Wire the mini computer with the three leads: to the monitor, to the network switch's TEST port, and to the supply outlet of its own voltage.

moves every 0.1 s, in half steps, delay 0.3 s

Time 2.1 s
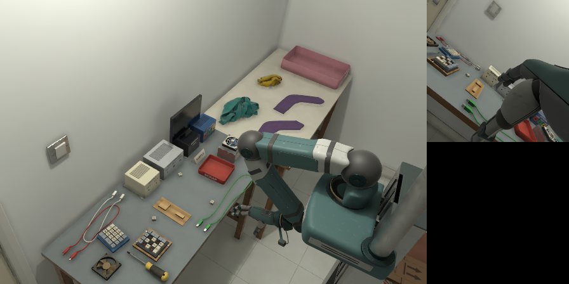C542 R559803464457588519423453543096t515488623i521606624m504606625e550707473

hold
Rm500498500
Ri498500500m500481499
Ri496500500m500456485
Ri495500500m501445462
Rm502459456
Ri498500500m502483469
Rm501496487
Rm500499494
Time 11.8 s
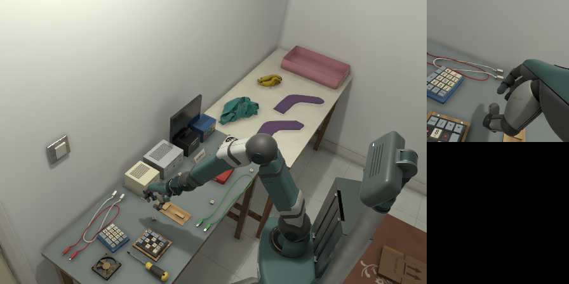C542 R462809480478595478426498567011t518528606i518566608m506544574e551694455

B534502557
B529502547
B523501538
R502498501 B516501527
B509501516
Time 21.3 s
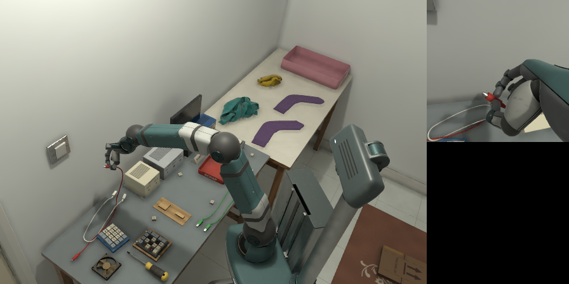C542 R424774503473590465461523589001t517534607i521555609m506545563e526694455

R553454559492526499500
R553454559492526499500t502511494i499489493
R553454559494526500500t502507496i499492495
R556456558494526500500t502506497i497494496
R557456556494526500500
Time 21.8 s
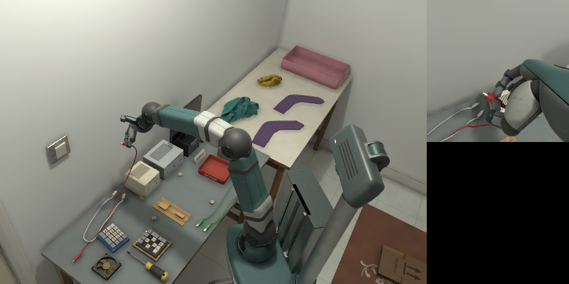C542 R439760520464587466485531594001t517534607i521555609m506545563e534691457

R556456558494526500500
R555458555494526500500i501495497
R545466546494522500500t500505498i501495498
R532476535496516501500t499505498i501495498
R517488519t499506497i501494497
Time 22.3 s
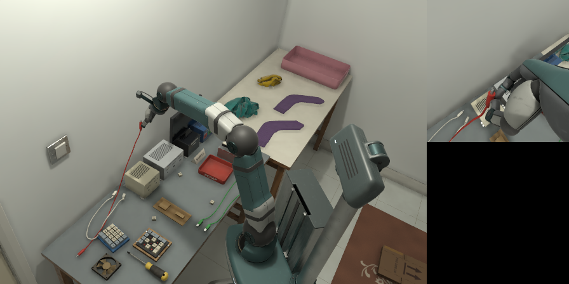C542 R453747536455584470509537592000t519537605i519551607m506545563e539690459

R506496506500502500500t500509496i501492496
Rt501510495i502492495
Rt501511495i502491495
Rt501508496i501494496m500501498
Rt500503499i500498499m500501497
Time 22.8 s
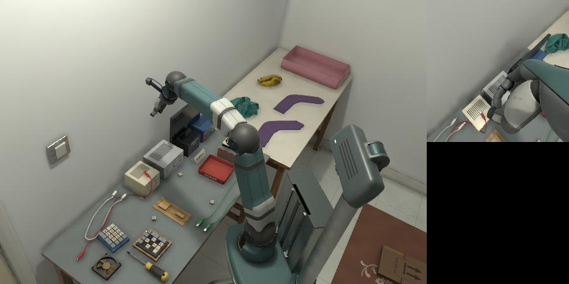C542 R460741543451583473520540589000t518539605i520549606m506545563e540691462

R501508498502500501500t500501499i500501499m500500498
R502528494505498504500t499495502i499507501m500500502
R503550491509496505500t499489501i498515501m500497508
R505572487513494507500t499486501i498518501m500499509
R503588484514494509500t500489501i499513500
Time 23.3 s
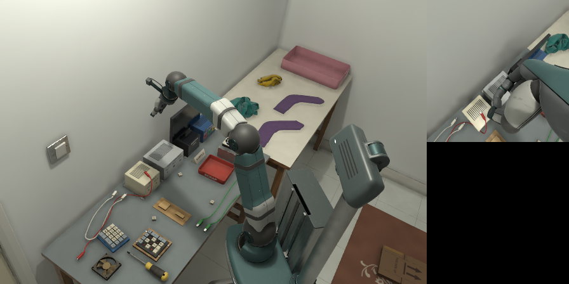C542 R460742543451583474520540590000t518539606i519550607m506546560e540690462

R505596485516494510500t500495500m500500506
R505596485518494510500t500499499i500501500m500500505
R505596485518494510500
R507596486516494510500
R507598486516496510500
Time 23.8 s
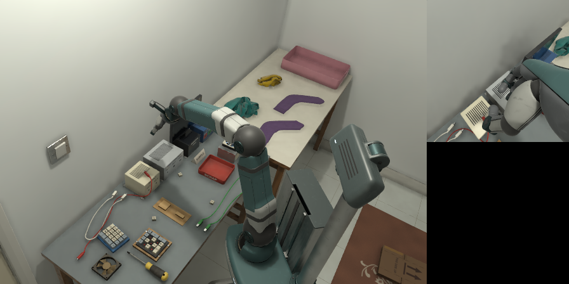C542 R461762540446582481512530595017t517525607i517569608m506544570e543688457

R505598485518494510500
R505596485518494510500
R505596485518494510500
R505592485516496510500
R503582486514496507500
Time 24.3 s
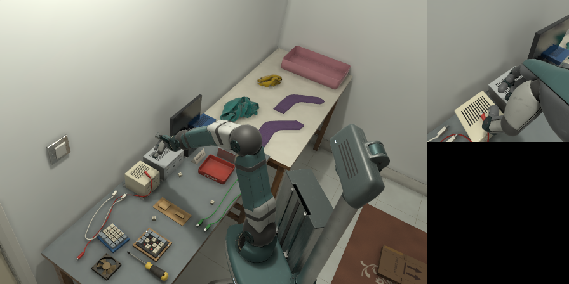C542 R462789536440579491505515599016t517525606i517569608m506544574e540690460

R501562490513496507500
R503540492509498505500
R501518496
hold
hold
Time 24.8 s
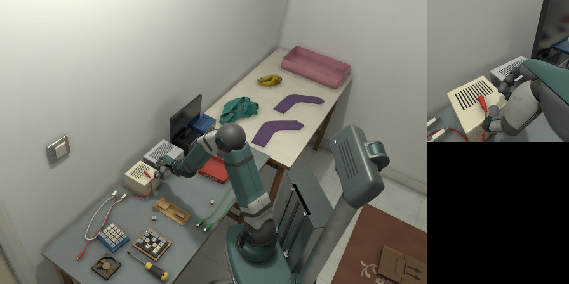C542 R463812532434575499500501600016t517525606i517569608m506544574e530699471

R487504508
R472510513500498500500
R462516516500496500500
R461518516500496500500
R467518514
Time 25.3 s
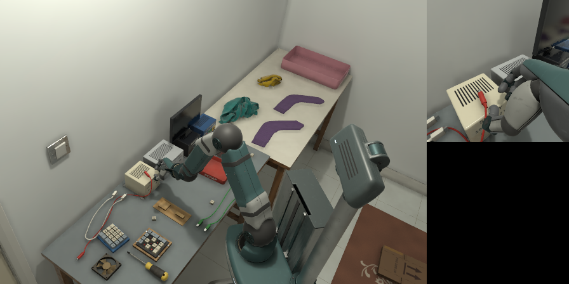C542 R462815532433574500499500600016t517525606i517569608m506544574e528701473

R474520512500498500500
R487522506
R496522501t500505500i500495500
R500514500501498498500
R500504500499498496500t501504500i501495500
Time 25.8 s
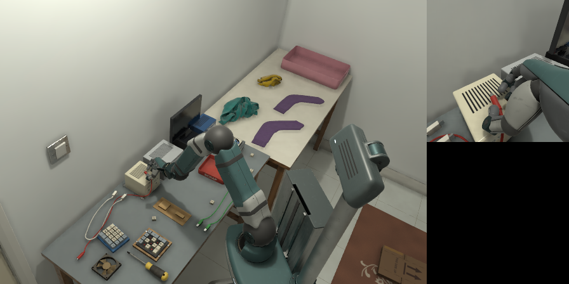C542 R453820536433574498496500600016t517525606i517569608m506544574e522707477

R500500500501494490500i501496500
R500498500502490484500t500498500i500499499
R500498500502484475500t500501499i500497498m500500499
R498498499504478470500t500504498i501495497m500500497
R498498499505474468500i501494498
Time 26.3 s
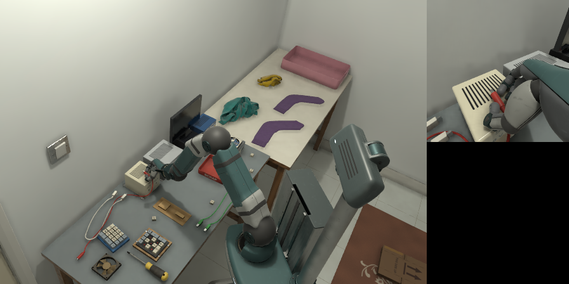C542 R452823536436577496494500600009t518530606i518563608m506544574e521709478

R498498499507472468500t500499500i500501501m500500502
R498498499509470469500t500500501i499501501m500500502
R498498499510466472500t500503500i500499500m500500498
R496498499512466472500t501505499i501496499
R496500499511468476500t501505498i501495499m500500497
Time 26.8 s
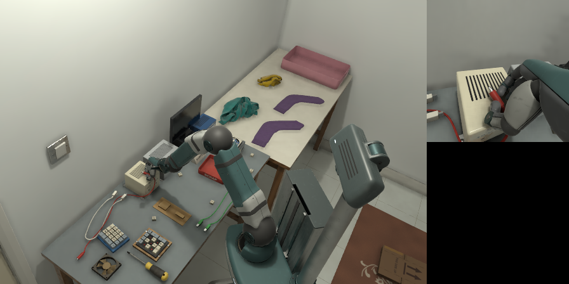C542 R453823536461591489473500596004t518532605i519559606m507544572e522707477

R498500499507480486500t500504499i500497500m500500497
Rt500503499m500500497
Rt500502500i500499500m500500497
Rt500501500
Ri500500501m499500500
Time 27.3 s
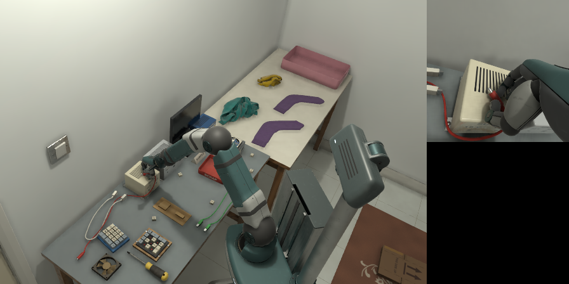C542 R453824536485598491447500585002t518534606i519557607m507544569e521707476

Rt500500499m500500502
Rt500500499i500500499m500500501
Rt500500501i500499499m500500499
Rt500498500i500501499m500500499
Rt500496500i500504500
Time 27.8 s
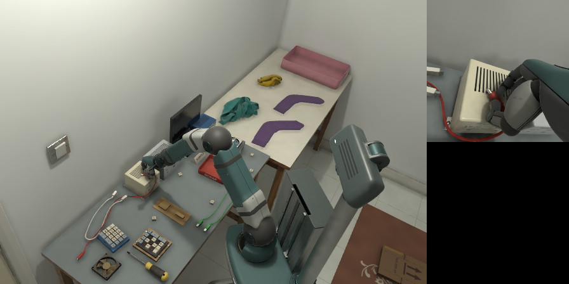C542 R453823536485599491447500585002t518534606i518558608m506544567e521707476

Rt500496500
Rt500498500
Ri499502500m500500503
Rm500500505
Rm500500506
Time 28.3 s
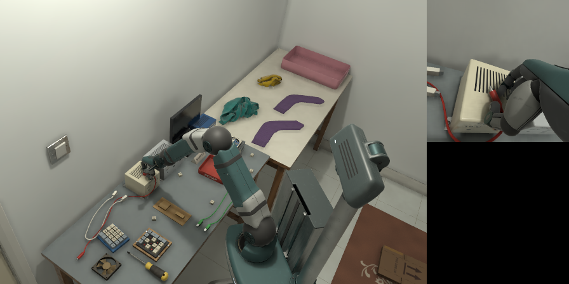C542 R453823536485599491447500585007t518530606i518561607m506544567e521707476

Ri500501501m500500502
Rm500500502
Rm500500502
R500500500499504504500
R503500499495510507500
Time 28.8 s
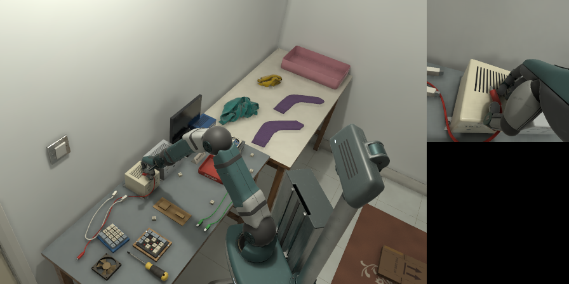C542 R453823536485599491447500585008t518530606i518563607m506543572e521707476

R504500499493518513500
R504500501492524516500
R504502501490526518500
R504502501489526519500
R504502499491526520500
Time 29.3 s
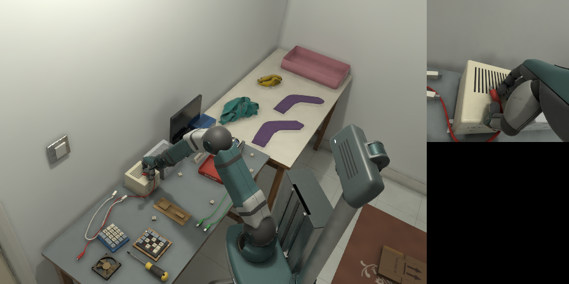C542 R453823536479597489454500589008t518530606i518564608m506543574e521707476

R504502499491524518500
R504502499490520516500
R503502499494514511500
R502502501497508508500
hold
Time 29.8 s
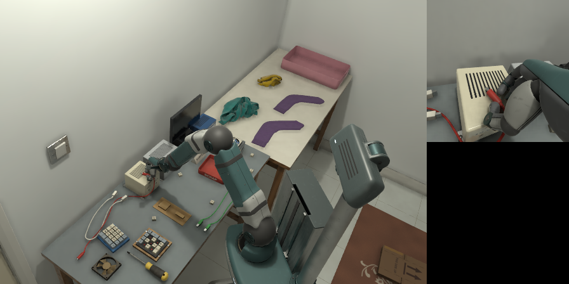C542 R453824536459591488476503597008t518530606i518564608m506543574e522707477

R500500500
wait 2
R496502499
R490506499t500502501i500497500
R490506499500498500500t500505501i501495500
R496506499
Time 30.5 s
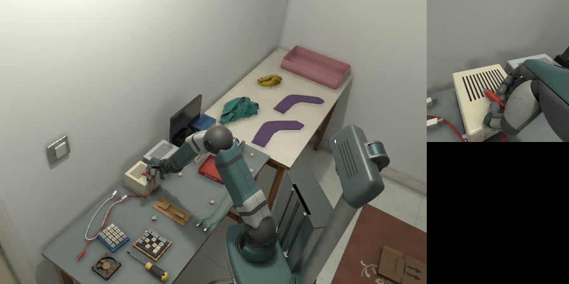C542 R454824536453588488483505598008t518530606i518564608m506543574e522707477

Rt500503500i500496501
Rt500498499i499500500
Rt500500498i500498499m500500499
Rt500503498i500496498m500500497
R501504498498500499500t500504498
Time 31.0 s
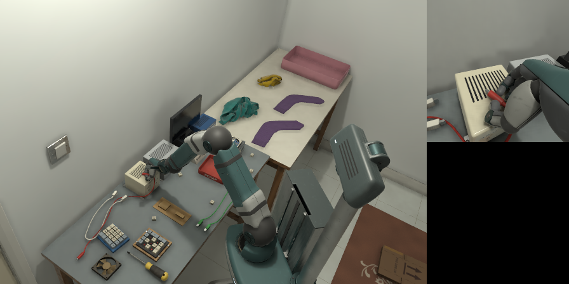C542 R452824536453588488482504598002t518534607i519560608m506543574e521708477

Rt501505498i501495498m500500497
Rm500500497
Ri501496499m500500497
Rt500504499m500500497
Ri500495499m500500497
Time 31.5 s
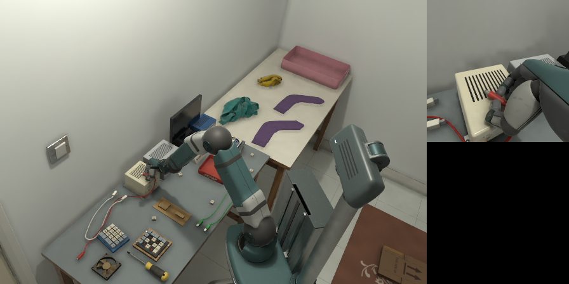C542 R452825536454588487482505598001t518534605i519558606m507543571e521708477

Rm500500497
R498500499t501506498i501493498m500500497
R501484498t501510496i502491495m500501498
R501466498t501510495i502490494m500501498
R500460500t501508497i501492496
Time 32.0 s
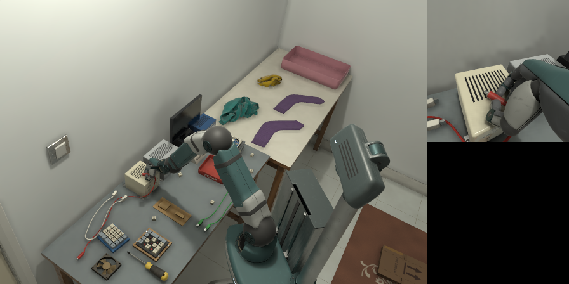C542 R452824536453588488482505598001t518535605i519557607m507544566e521708477

R500464500t501504499i501495498m500501498
R499480502
Ri501495497
R498500499
hold
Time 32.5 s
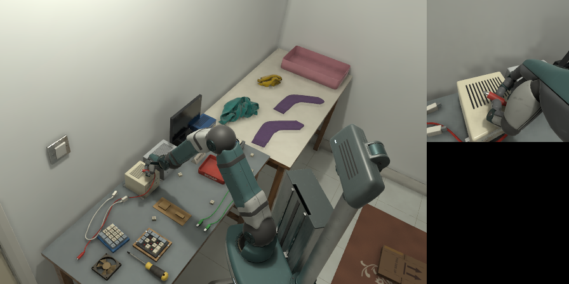C542 R452817536454588487482505598000t517535606i518557608m507545563e524703474

hold
R500496500
R499478502496500499500
R499454504493502495500
R496428505491502495500
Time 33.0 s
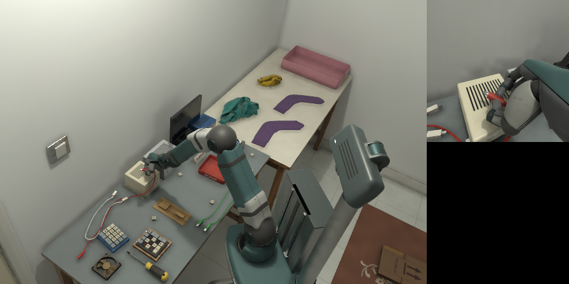C542 R452816536454588487482505598001t517535606i519557608m507545562e524703474

R494412506489504494500
R493402508487504493500
R495400509486504491500
R495400509486504491500
R495400509488504492500
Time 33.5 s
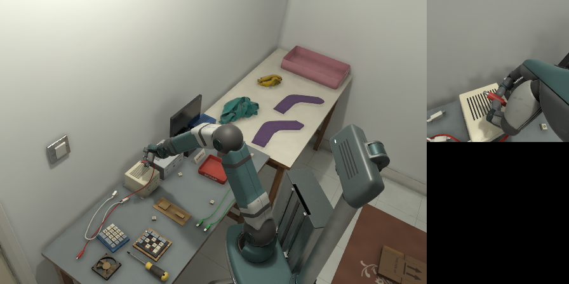C542 R451802537456588483485512598001t517535606i519557608m507545562e529698469

R499402515488506492500t502505498m500500501
R506410519487508493500
R509424522489508494500
R511438523491508495500
R513448524491508495500
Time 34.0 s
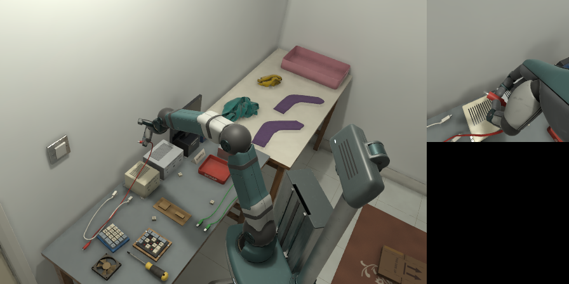C542 R450774539462589474491524597001t517535606i519557608m507545562e534694464

R516452527491508495500
R519454530493510495500
R521456531493510495500
R523458531493510495500
R524458534493510495500
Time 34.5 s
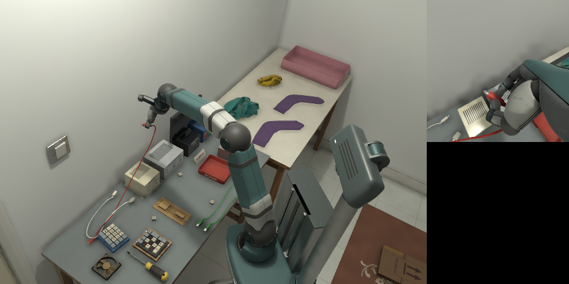C542 R454757546465588469500533594001t518535606i519557608m507545563e534695467

R524458534493510495500
R524458534494510498500
R524460534494510498500
R524460534493510495500
R520464533493508495500
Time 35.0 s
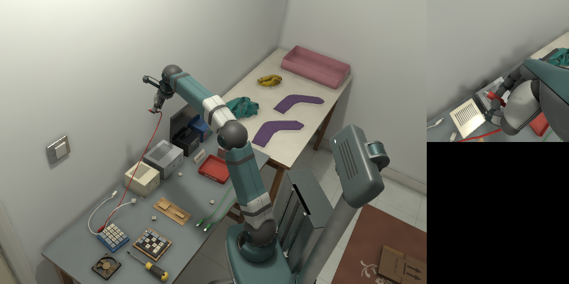C542 R460745554465587466511539591001t518535606i519557608m507545563e532699474

R516472527494508498500t501506497i501494496
R511484512t501507497i502493496
Rt501508496i502492495
Rt502510496i502491495
Rt502511495i501490494
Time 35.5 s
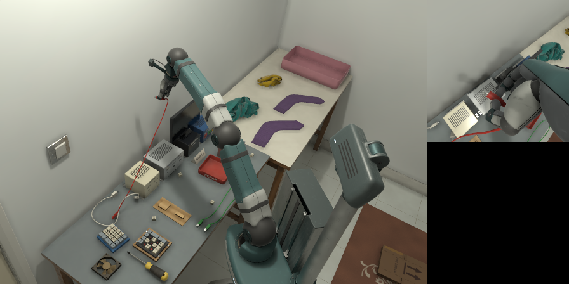C542 R466735563464586465520544588001t518535606i519556608m507545563e528710486

R499500502i501489493
hold
hold
hold
hold
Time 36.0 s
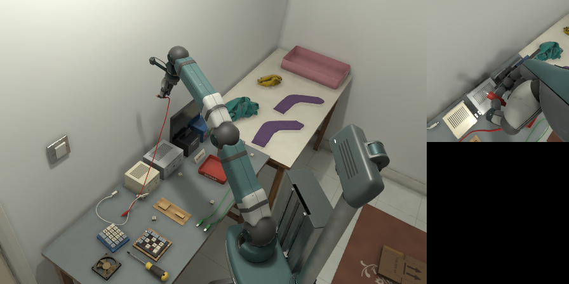C542 R466734564464586465521544587000t518536606i519556608m507545563e528711487

hold
hold
hold
hold
R504500489494502498500
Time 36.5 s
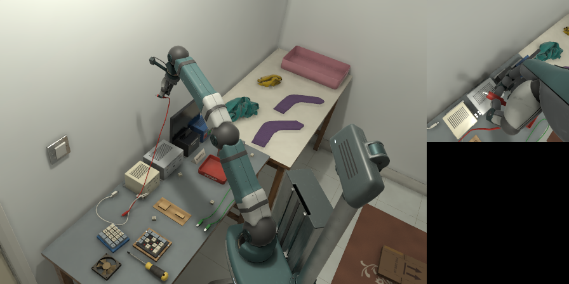C542 R466734564464586465521544587000t518536606i520556608m507545563e528711487

R505500479491504497500
R509500469487506493500
R512500466486508493500
R511500470487506493500t502508496i500490494
R506500477491504495500t502505498i499493496m500500499
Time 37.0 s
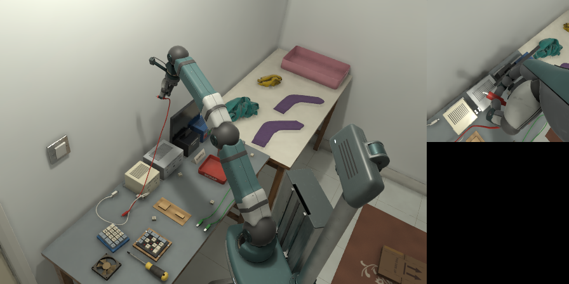C542 R467734561465586463523547586000t518536606i520556608m507545563e528710486

R502500488t502504499i500495497
R501500496
hold
Rt501505498
hold
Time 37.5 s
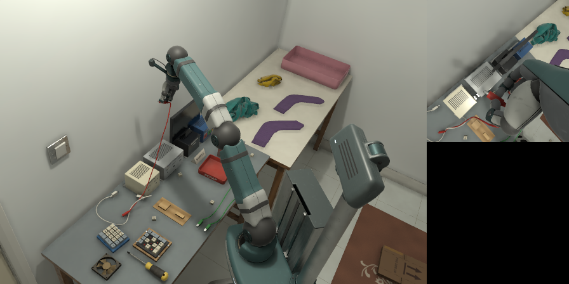C542 R469734554467584456529553580001t518535607i519556608m507545562e529709484

hold
R490490486505496504500
R480478472512492508500
R471464456519488513500i501494496m500500501
R466458448524484517500i501495497
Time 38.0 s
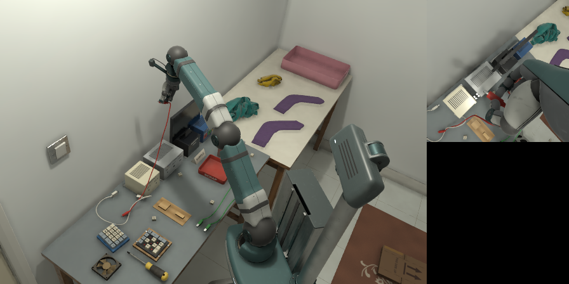C542 R469734554467584456529553580001t518535607i519556608m507545562e529708484

R461456444526482518500t501506497i501494496
R459454441526482518500t501507496i501493495
R457450440523482519500t502509496i502492495
R456448438523482519500t501505498i501495497m500500499
R457446436523482519500
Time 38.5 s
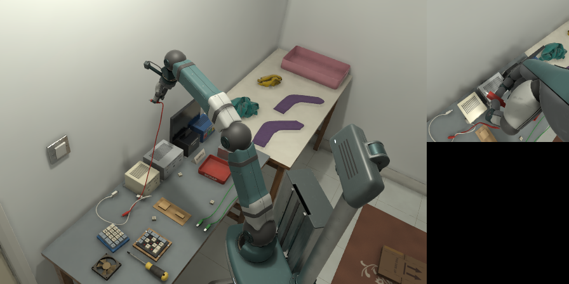C542 R461725543461586467512540591001t518535607i519556608m507545563e536694467

R457444436521484520500
R458444439517486519500
R459446441516486516500
R461446442514486515500
R464446441512486515500
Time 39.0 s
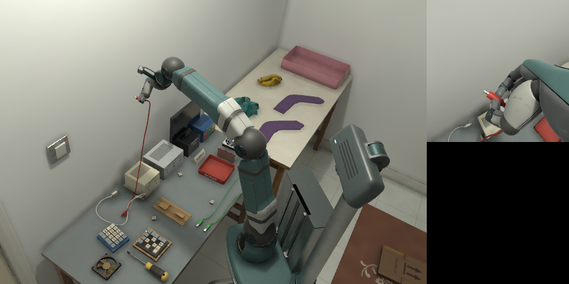C542 R449710527450584478491520598001t518535607i519556607m507545562e544686452

R464444441512488515500
R463444442509488516500
R463444442509488516500
R464446445509488516500
R472456454508490513500
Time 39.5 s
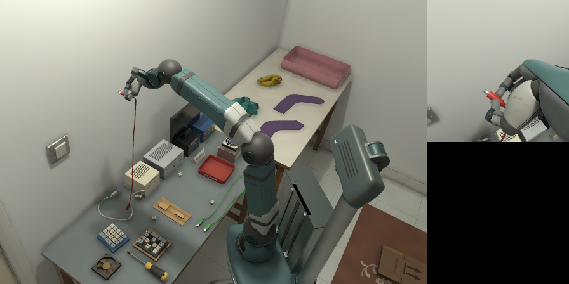C542 R439695511441579482476505597001t518535607i519556607m507545562e548684445

R478468465505492510500
R488482479
R494494492501498503500
hold
hold
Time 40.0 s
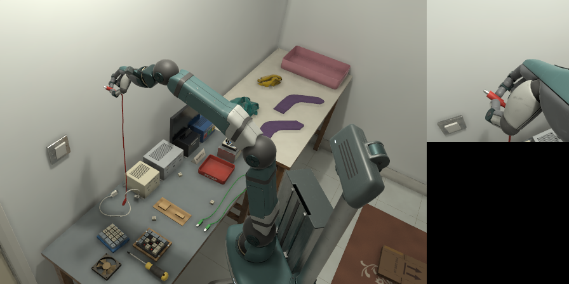C542 R431682499433572481467494594001t518535607i519556607m507545562e549684442

hold
hold
hold
hold
hold
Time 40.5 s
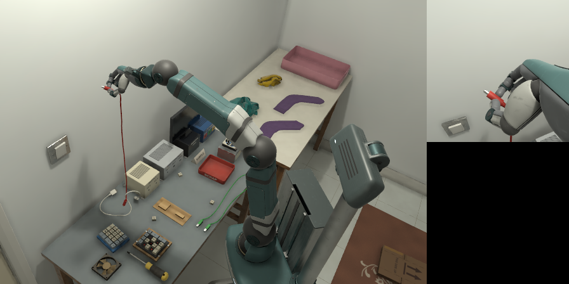C542 R430681497433571481466493594001t518535607i519556607m507545562e549684442

hold
hold
hold
R482498491501496503500
R460496482504492506500
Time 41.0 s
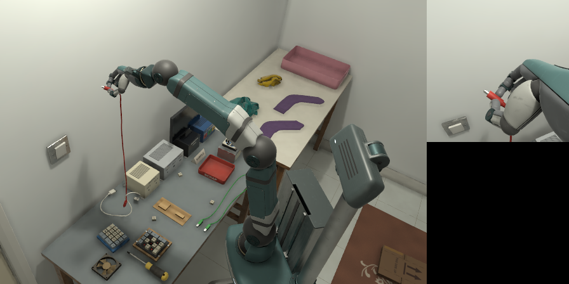C542 R430682497433571481466493594001t518535607i519556607m507545562e549684442

R439496470505490510500
R424496463506488513500
R420492455507486515500i501494497m500500501
R422490451507486515500t501506497i502493496
R432490453507488515500t501508496i502492495
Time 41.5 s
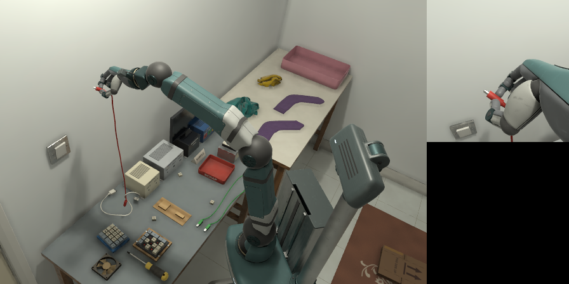C542 R422681494431569480462489592001t518535607i519556607m507545562e545685443

R442490454506488513500t501509496i502491494
R451490453507488511500t501510496i501490494
R456490451506488513500t501511495i501489493
R460488450506488513500
R463486449507488511500t502510495
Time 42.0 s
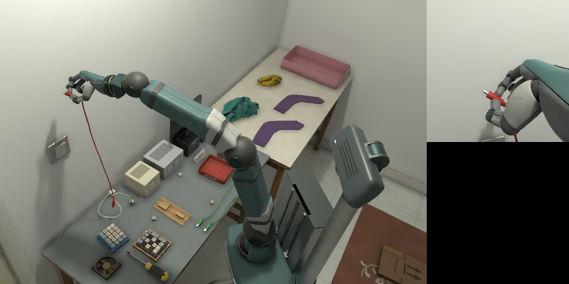C542 R403678481425562475453478585001t518535606i520556607m507545563e534688444

R463488449507490511500
R461490448507490511500
R461488448507490511500
R463488449507490511500t502509496i500490493
R467490455505492510500t502505498i499493495m500500499
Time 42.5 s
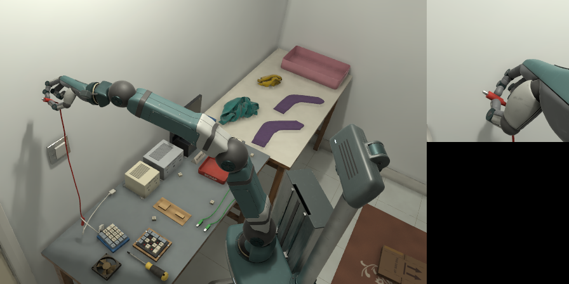C542 R391675468422555471447467578000t518536606i521556608m507545563e529690442

R474492465503494510500t501504498i497494496
R486496480502496505500t502504498
Ri500495497
hold
hold
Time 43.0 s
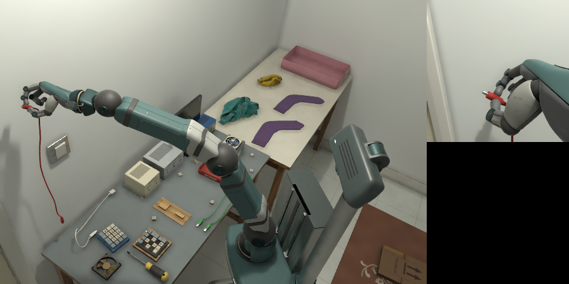C542 R382672455420550467444458572001t518535607i520556607m507545562e522693441

hold
hold
hold
R500500500
hold
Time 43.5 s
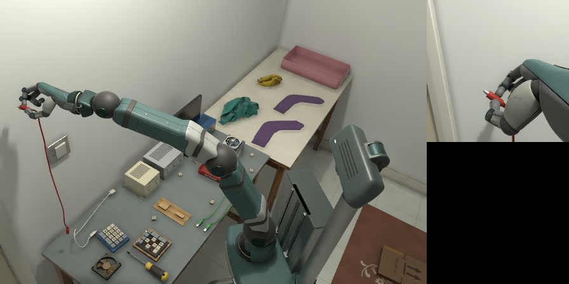C542 R382672455420549467444457571001t519534607i519556607m507545562e522693440

hold
hold
hold
hold
R513512517499504497500
